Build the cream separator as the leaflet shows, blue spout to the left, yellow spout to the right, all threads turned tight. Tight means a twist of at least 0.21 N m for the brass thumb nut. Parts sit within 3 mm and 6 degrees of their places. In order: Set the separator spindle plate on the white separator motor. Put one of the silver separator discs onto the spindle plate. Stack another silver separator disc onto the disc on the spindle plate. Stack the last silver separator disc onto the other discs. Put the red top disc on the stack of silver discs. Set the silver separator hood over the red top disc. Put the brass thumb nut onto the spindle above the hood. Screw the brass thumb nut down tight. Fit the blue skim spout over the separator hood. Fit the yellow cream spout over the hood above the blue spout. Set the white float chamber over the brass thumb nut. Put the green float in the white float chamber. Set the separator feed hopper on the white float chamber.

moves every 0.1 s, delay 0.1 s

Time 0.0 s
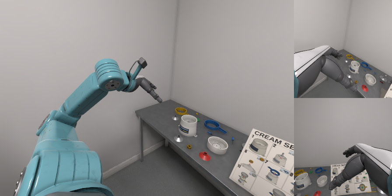C523 R589541300499561579592469524096t515488623i521606624m504606625e603562208 L508545367576564516516506401096t515512623i521394624m504394625e421564337 E557523

hold
R503500494499502501500
R508500484498504502500
R513499472496507503500
R517500463495509505500
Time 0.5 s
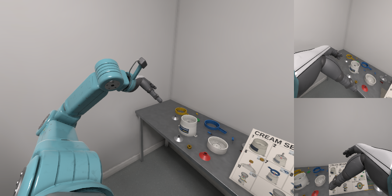C524 R592541295501563578594472521096t515488623i521606624m504606625e604562207 L508545367576564516516506401096t515512623i521394624m504394625e421564337 E557523

R520499458495510506500e509491475
R521500456494511507500e511480466
R522499456494512507500e511471459
R522499456494512507500e509469453
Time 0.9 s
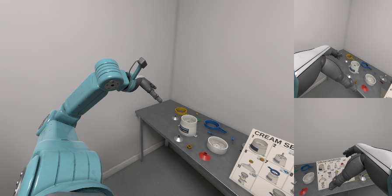C524 R601541277507569572598482508096t515488623i521606624m504606625e608558196 L508545367576563516516506401096t515512623i521394624m504394625e421565337 E557523

R521500455495511507500e504471450
R521500455495511507500e499471449
R521500458495511507500e495473452
R519500461496510507500e492479457
